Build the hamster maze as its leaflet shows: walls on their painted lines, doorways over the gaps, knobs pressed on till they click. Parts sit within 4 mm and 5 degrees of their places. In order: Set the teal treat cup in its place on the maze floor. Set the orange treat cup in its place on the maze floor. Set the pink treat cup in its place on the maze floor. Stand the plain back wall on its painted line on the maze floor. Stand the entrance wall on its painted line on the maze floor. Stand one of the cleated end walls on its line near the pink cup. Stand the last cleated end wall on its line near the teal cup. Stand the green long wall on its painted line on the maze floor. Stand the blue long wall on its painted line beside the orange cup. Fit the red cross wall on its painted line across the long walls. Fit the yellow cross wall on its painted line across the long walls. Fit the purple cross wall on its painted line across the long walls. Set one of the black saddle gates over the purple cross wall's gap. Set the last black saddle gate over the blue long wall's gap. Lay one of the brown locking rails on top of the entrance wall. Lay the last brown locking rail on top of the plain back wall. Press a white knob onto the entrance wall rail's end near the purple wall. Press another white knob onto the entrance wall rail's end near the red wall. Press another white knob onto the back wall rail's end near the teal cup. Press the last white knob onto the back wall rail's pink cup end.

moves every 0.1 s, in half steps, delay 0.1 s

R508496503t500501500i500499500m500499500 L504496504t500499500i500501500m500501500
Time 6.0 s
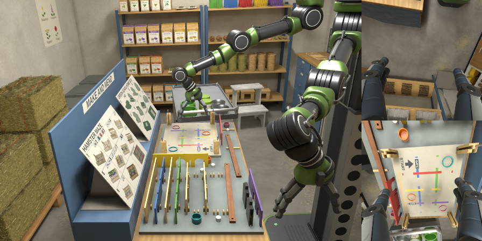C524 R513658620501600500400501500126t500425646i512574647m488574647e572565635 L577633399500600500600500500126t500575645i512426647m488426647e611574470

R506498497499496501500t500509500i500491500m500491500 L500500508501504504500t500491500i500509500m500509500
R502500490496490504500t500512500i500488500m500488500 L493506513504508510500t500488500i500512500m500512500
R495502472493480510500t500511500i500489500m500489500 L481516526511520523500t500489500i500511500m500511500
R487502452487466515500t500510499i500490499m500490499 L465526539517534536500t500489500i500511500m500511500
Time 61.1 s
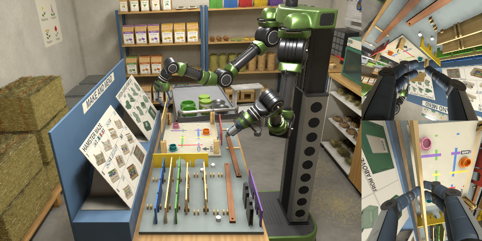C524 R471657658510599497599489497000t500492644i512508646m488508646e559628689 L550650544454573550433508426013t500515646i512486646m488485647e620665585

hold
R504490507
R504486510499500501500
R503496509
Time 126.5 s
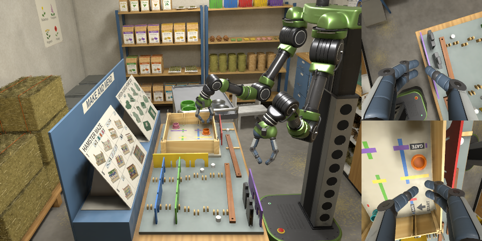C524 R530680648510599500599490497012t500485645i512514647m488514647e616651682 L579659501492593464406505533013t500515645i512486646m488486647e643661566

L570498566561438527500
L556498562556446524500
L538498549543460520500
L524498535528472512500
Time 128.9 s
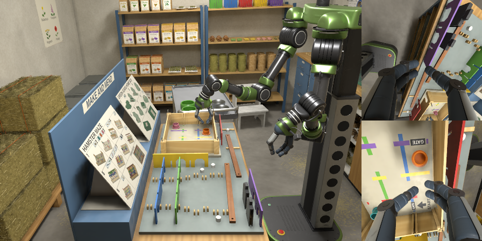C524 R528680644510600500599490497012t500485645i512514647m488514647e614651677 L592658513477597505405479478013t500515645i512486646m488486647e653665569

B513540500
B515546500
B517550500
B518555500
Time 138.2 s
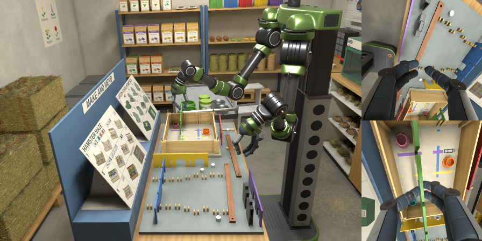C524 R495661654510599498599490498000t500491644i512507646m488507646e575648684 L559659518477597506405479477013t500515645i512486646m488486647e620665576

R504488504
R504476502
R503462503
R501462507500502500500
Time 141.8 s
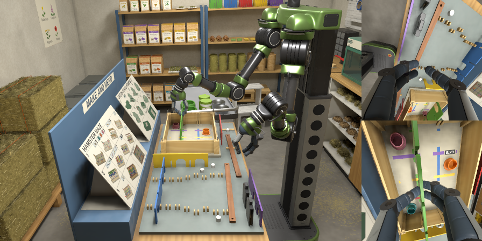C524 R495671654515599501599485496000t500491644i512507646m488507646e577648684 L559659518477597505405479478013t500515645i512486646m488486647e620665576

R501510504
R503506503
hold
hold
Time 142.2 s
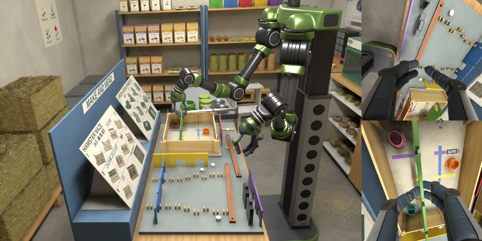C524 R495673655514599499599486497000t500491644i512507646m488507646e578649685 L559659518477597505405479478013t500515645i512486646m488486647e620665576

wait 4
R503510500
R503522500
R503538500
R501546501
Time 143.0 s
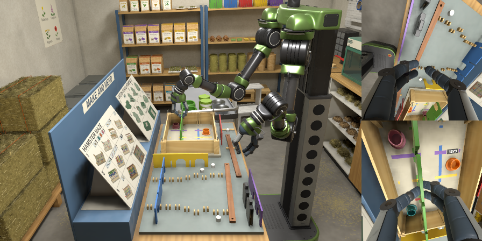C524 R495675655514599499599486497000t500491644i512507646m488507646e578650685 L559659518477597505405479478013t500515645i512486646m488486647e620665576

R503552503
R503554503
R503546503
R501534501
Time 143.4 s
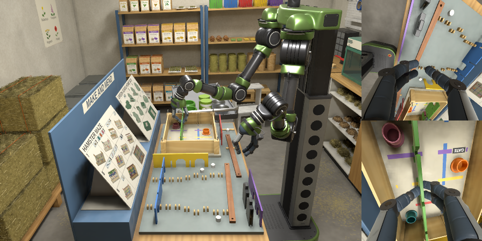C524 R495684655515599499599485497000t500491644i512507646m488507646e581652686 L559659518477597505405479478013t500515645i512486646m488486647e620665576

R501520501
R501510501
hold
hold
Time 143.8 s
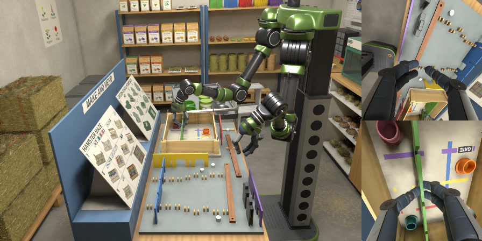C524 R495689655514599499599486497000t500491644i512507646m488507646e582653687 L559659518477597505405479478013t500515645i512486646m488486647e620665576

hold
hold
Rt500529483i500471481m500471481
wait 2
Rt500515493i500484492m500484492
Rt500500499i500500501m500500501
Rt500499500i500501500m500501500
Rt500498500i500503500m500503500
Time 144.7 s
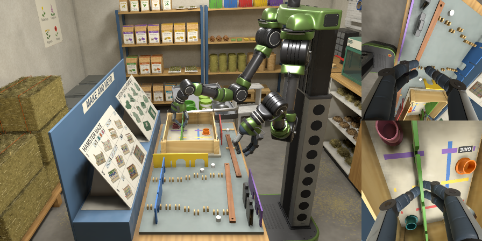C524 R495688655514599499599486497002t500489644i512508647m488508647e582653687 L559659518477597505405479478013t500515645i512486646m488486647e620665576

Rt500498500i500503499m500503499
hold
R503498503501500501500
Ri500503500m500503500
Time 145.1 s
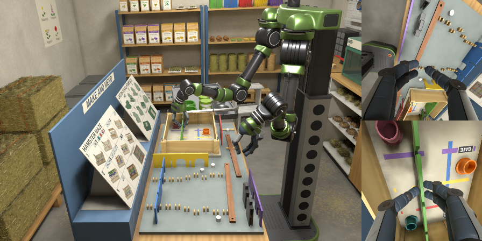C524 R495689655514599499599486497007t500487644i512511646m488511646e582653687 L559659518477597505405479478013t500515645i512486646m488486647e620665576

Rt500499501
R501496501t500498501 L501498501
R501484501 L490502504
R501466501i500501501m500501501 L474506508500502497500
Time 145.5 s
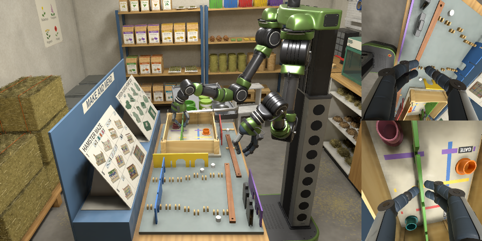C524 R495688655514599500599486496010t500486645i512514646m488514646e582653687 L559659518477597505405479477013t500515645i512486646m488486647e620665576

R501436504497504500500 L446512515499506493500
R498408507492512500500 L419518522497508491500
R493388513480528499500t500499500 L390526529498510489500
R488384519469544499500 L372532533498510489500
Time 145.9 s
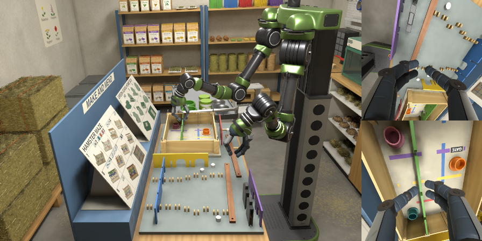C524 R495677655514599496599486493012t500485645i512515647m488515647e580651686 L548661521482598506403483481013t500515645i512486646m488486647e616664575

R481396529458562499500 L360534536498512486500
R473418536452576499500 L359534537496512487500
R466448543446582498500 L359532537496512487500
R462474550445586500500 L359534537496512487500
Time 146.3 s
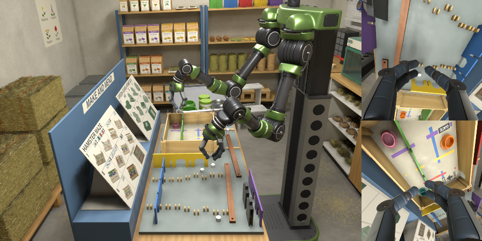C524 R490660659507594467589479460013t500485645i512515647m488515647e574648690 L524668526491599505401492488013t500515645i512486646m488486647e604661572

R459492558443586501500 L357534535495512486500
R454500565443586501500 L357534535495512486500
R453502575442586500500 L357534535495512489500
R454502585442586500500 L362534534495512489500
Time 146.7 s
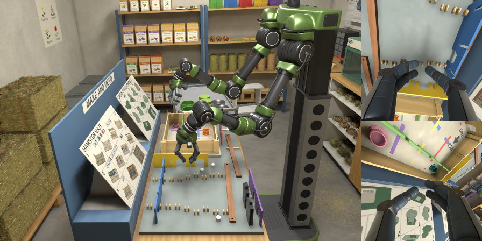C524 R482658668481577439559460430013t500484645i512515647m488515647e576651698 L498674532502600504400502496013t500515645i512486646m488486647e587653570

R458502598443586501500 L373530532495510489500
R460504606443586501500 L392524528495510491500
R467504616442586503500 L423516520496506496500
R472504625442586503500 L452510513497504497500
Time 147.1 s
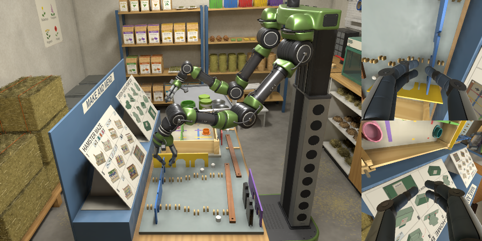C524 R473658685447554435520434428013t500484645i512515647m488515647e582655706 L476680537509600500400509502013t500515645i512486646m488486647e569640569

R482502635442586503500 L476504506
R489500643442586503500 L490500501
R500502649442584503500 L497500500
R511502652439584502500
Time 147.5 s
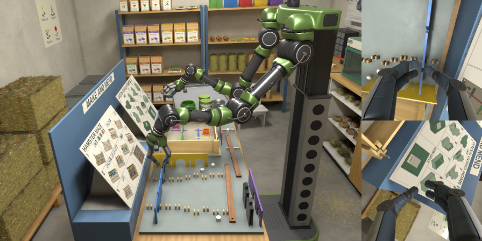C524 R468658713414531459486410459013t500484645i512515647m488515647e591659714 L471681538510599500401510503013t500515645i512486646m488486647e563634569

R521500653440582504500
R532500654440580504500
R544500651442578503500
R554500647442578503500
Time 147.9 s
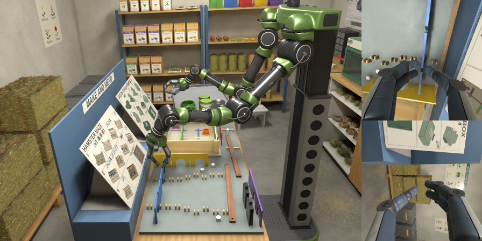C524 R472658741402522496478402504013t500484645i512515647m488515647e598662717 L471681538510599500401510503013t500515645i512486646m488486647e563634569

R565498642440578504500
R574498637442578505500
R585498631439576505500
R595498624438576507500
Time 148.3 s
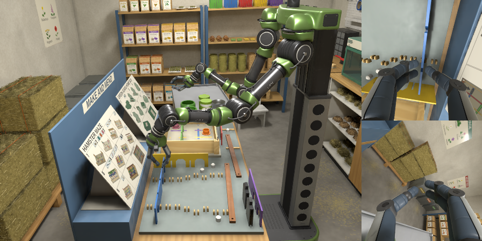C524 R482658764407524529489409541013t500484645i512515647m488515647e602663719 L471681538510599500401510503013t500515645i512486646m488486647e563634569

R606498615436578508500
R614498607435578507500
R620496593435578507500
R624496581433578508500
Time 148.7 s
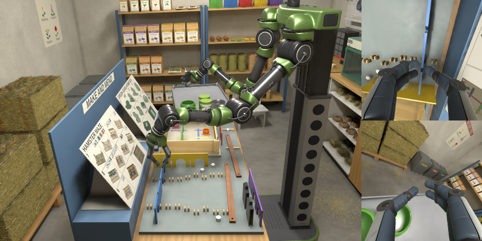C524 R501658785427539556519433571013t500484645i512515647m488515647e607664721 L471681538510599500401510503013t500515645i512486646m488486647e563634569

R625496566432578509500
R627496553430576511500
R628494536429576512500
R627494524429574512500
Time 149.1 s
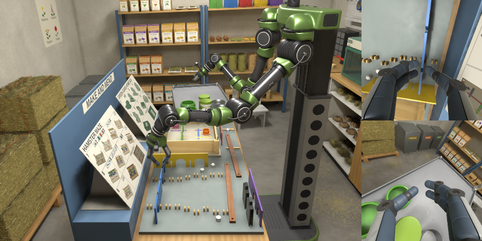C524 R523658797453562563558467575013t500484645i512515647m488515647e611664724 L471681538510599500401510503013t500515645i512486646m488486647e563634569

R623496508429574512500
R616496495430572514500
R601498485433566514500
R585498480440558512500 L503498500
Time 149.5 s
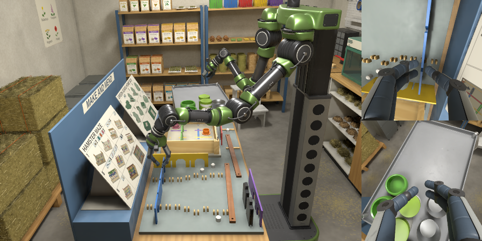C524 R547658798474586544589504544013t500484645i512515647m488515647e616665726 L471681538510599500401510503013t500515645i512486646m488486647e563634569

R563498479454544510500
R543498484469530508500
R521498491484516504500
hold
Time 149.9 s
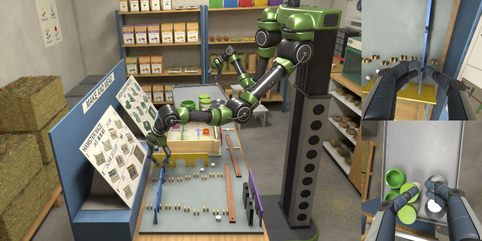C524 R555658794477593530596516523013t500484645i512515647m488515647e618665726 L471681538510599500401510503013t500515645i512486646m488486647e563634569

hold
R503498500500500500500
hold
L503500500
L503508497
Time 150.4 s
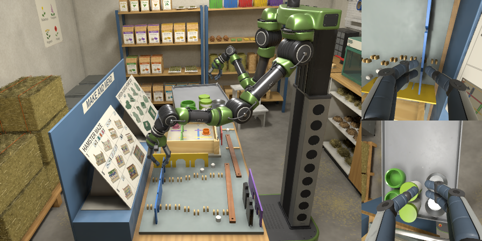C524 R556658794478593529596516521013t500484645i512515647m488515647e618665726 L471681538510599500401510503013t500515645i512486646m488486647e563634569

L503518497
L504534496
L503546497
L503544497
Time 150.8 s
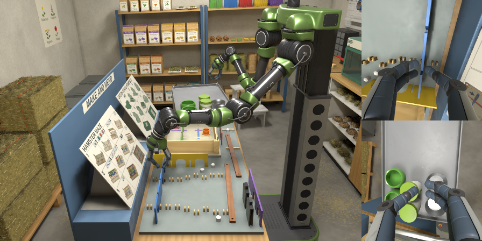C524 R556658794478593529596516521013t500484645i512515647m488515647e618665726 L471687537510599500401510503013t500515645i512486646m488486647e564634569

L501534499
hold
L503508500
L503500500
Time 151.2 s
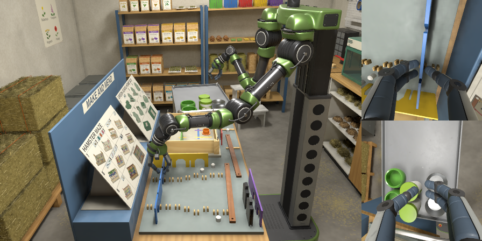C524 R556658794478593529596516521013t500484645i512515647m488515647e618665726 L471691537510599500401510503013t500515645i512486646m488486647e564634569

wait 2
Lt500496500i500504500m500504500
Lm500505500
L503500500t500496500i500505500m500505500
Lt500496500i500505500m500505500
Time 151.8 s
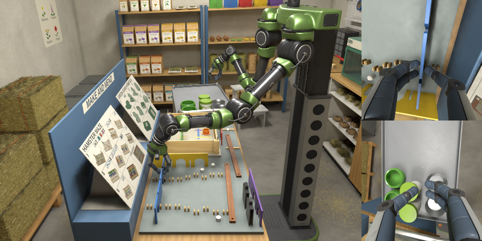C524 R556658794478593529596516521013t500484645i512515647m488515647e618665726 L471692537510599500401510503008t500513645i512488646m488488647e564634569

Lt500496500i500505500m500505500
Lt500499500i500501500m500501500
Lt500487493i500510495m500511494
L503498500t500474484i500520489m500521488
L501486499t500466475i500528483m500529482
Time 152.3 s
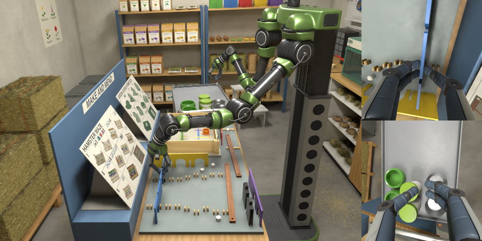C524 R556658794478593529596516521013t500484645i512515647m488515647e618665726 L472692537510599500401510503001t500510645i512492646m488492647e564634569

L500468500t500468477i500527484m500528483
L501438501t500469478
L503412503
R501500501 L504390507500502500500m500528484
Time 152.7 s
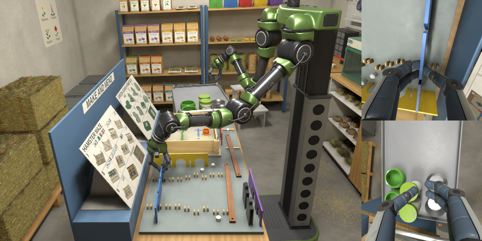C524 R556658794478593529596516521013t500484645i512515647m488515647e618665726 L471685537510599500401510503000t500508644i512492646m488492646e564634569

L507382516499506499500
L512380541499514499500
L518382568499524499500
L527382604500536500500
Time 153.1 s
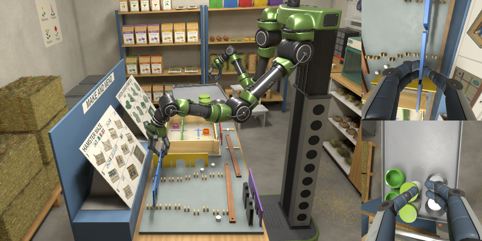C524 R556658794478593529596516521013t500484645i512515647m488515647e618665726 L472668540510599499401510506000t500508643i512492646m488492646e562632569

L532380630500546500500
L537380647499552499500
L538382654499554499500
L538384654499554499500
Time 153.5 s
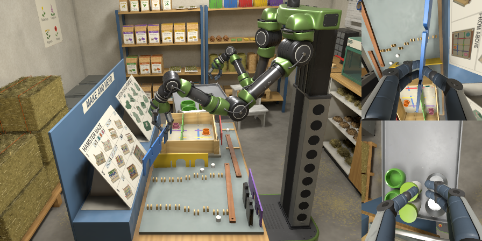C524 R556658794478593529596516521013t500484645i512515647m488515647e618665726 L477644564509599495407510534000t500508643i512492646m488492646e559633579

L538390654500554500500
L534408655500554503500t500470480i500528483
L529430656501554504500
L525458658503552506500
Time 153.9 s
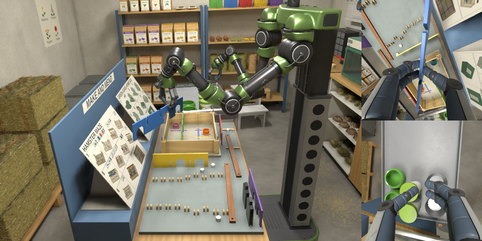C524 R556658794478593529596516521013t500484645i512515647m488515647e618665726 L482628587506599492420510559000t500508644i512492646m488492646e555630588

L524478659504552507500
L525492661504550507500
L528496661504552507500
L531496661503550506500
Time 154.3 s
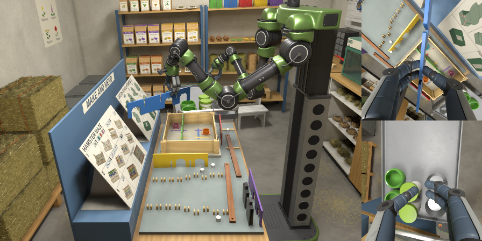C524 R556658795478593529596516521013t500484645i512515647m488515647e618665726 L486622616499600492443506582000t500508644i512492646m488492646e555629601

L535496659503552506500
R503498497 L538496657501552504500
L541498654501552504500
L541500651500552503500
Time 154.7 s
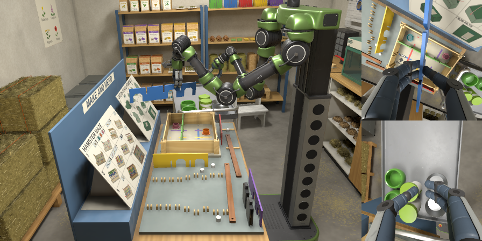C524 R556658795478593529596516521013t500484645i512515647m488515647e618665726 L491622648494600494475504597000t500508644i512492646m488492646e557628619

L544502648499552501500
L544514634497550500500
L545532617496546498500
L539554582494538497500
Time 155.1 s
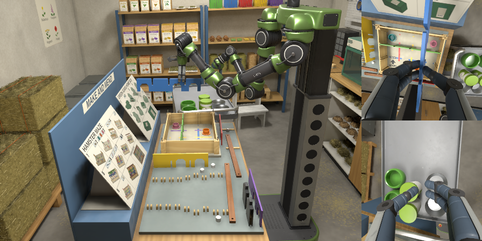C524 R556658795478593529596516521013t500484645i512515647m488515647e618665726 L497623672492600495502505600000t500508644i512492646m488492646e559625630

L533568549493530496500
L525562518493518496500
L517546500494510497500
L509524495
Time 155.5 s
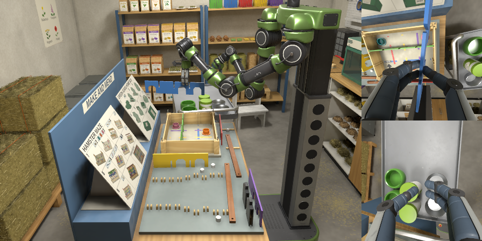C524 R556658795478593529596516521013t500484645i512515647m488515647e618665726 L503634684493599492522510597000t500508644i512492646m488492646e564627635

hold
hold
hold
hold
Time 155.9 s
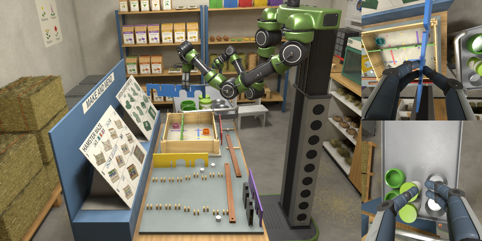C524 R556658795478593529596516521013t500484645i512515647m488515647e618665726 L504637683494599491524511596000t500508644i512492646m488492646e565628635

Li500529482
L503498494
L502498493
hold
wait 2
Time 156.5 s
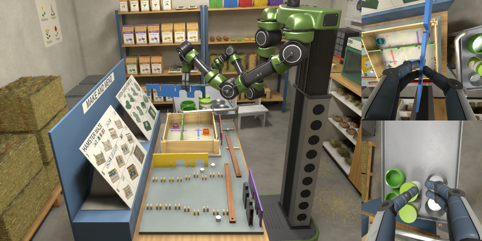C524 R556658794478593529596516521013t500484645i512515647m488515647e618665726 L504637683494599491524511596000t500508644i512492646m488492646e565628635

L503496497
R503490497e497490503 L503488497e500490500
R503474497e497476503 L503474497e500476500
R503456497e498460504 L503456497t500471481e499458501
R503440497e496450507 L503442497e496446501
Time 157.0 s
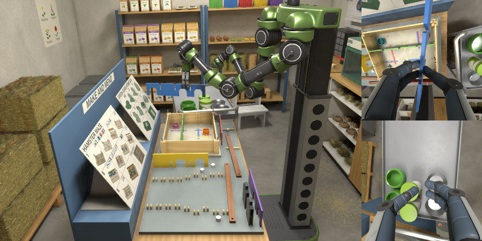C524 R556655794478593529596516521013t500484645i512515647m488515647e618664726 L504634683494599491524511596000t500508644i512492646m488492646e565627635

R503436497e494446508 L503436497e496442501
R501442499e496446507 L503440497e499444501
R501446499e497448503 L503444497e499446501
R503448497e499448501 L503448497e500448500
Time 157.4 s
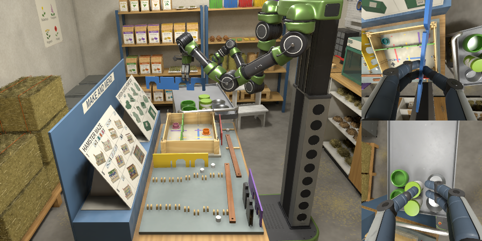C524 R556645795478593529596516521013t500484645i512515647m488515647e618655727 L504624683494599491524511596000t500508644i512492646m488492646e564618635

R503446497e499448501 L503446497e500448500
R503448497e499448501 L503448497e500448500
R503454497e500450497 L503452497e500450500
R503466497e504456493 L503466497e503458497
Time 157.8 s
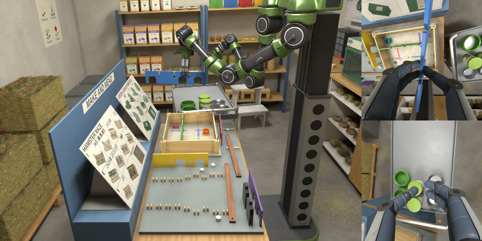C524 R556636795478593529596516521013t500484645i512515647m488515647e618646727 L504615683494599491524511596000t500508644i512492646m488492646e564609635

L503482497
hold
hold
hold
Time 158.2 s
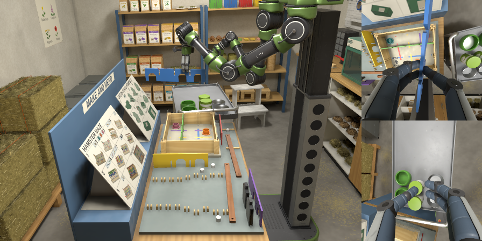C524 R556633794478593529596516521013t500484645i512515647m488515647e618640725 L504612683494599491524511596000t500508644i512492646m488492646e565604635

hold
hold
Lt500471482i500530481m500528483 B500501500
B499506500
B498514500
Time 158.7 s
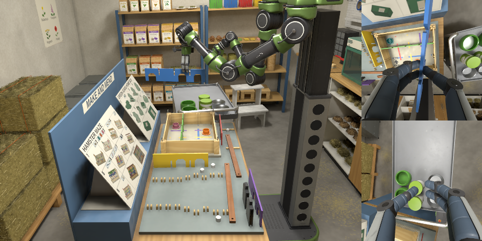C524 R556633794478593529596516521013t500484645i512515647m488515647e618640726 L504612683494599491524511596000t500508644i512492646m488492646e565604635

R503494494500500500500 B497524500
B496532500
R503492489 B494540500
B493548500
